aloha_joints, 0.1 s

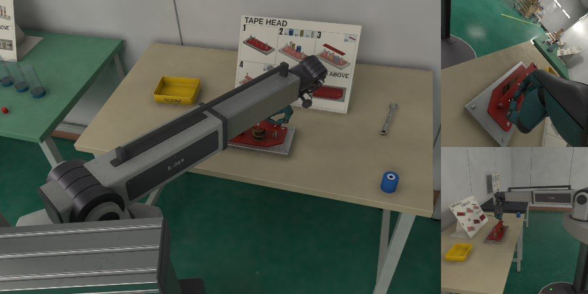R joints 48 83 257 28 -106 -129, 538 -441 86, 3 -2 -100, 13 99 -2, 0, tips 18 36 104, 19 57 103, 7 32 70, -8 29 65, -17 31 56. Torso joints 693. Base. Camera -508 -346 1058, 70 6 -71, -1 -100 -10
[0.846, 1.457, 0.257, 0.492, -1.848, -2.258, 0.00, 0.018, 0.036, 0.104, 0.019, 0.057, 0.103, 0.007, 0.032, 0.070, -0.008, 0.029, 0.065, -0.017, 0.031, 0.056, 0.693, 0.000, 0.000, 0.000]

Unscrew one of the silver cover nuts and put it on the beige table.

[0.797, 1.462, 0.274, 0.329, -1.969, -2.606, 0.00, 0.019, 0.042, 0.100, 0.021, 0.051, 0.099, 0.007, 0.032, 0.069, -0.008, 0.029, 0.063, -0.017, 0.031, 0.057, 0.692, 0.000, 0.000, 0.000]
